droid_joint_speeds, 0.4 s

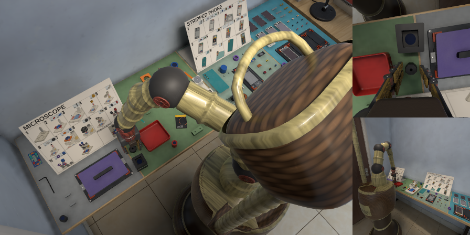R joints -20 22 41 95 0 22 -143, 499 171 831, 0 0 -100, 29 96 0, 49. Torso joints 277. Base. Camera 42 404 2092, 29 -35 -89, -73 -68 3

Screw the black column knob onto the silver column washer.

[0.00, 0.00, 0.00, 0.00, 0.00, 0.00, 0.00, 0.93, 0.000, 0.000, 0.000, 0.000]
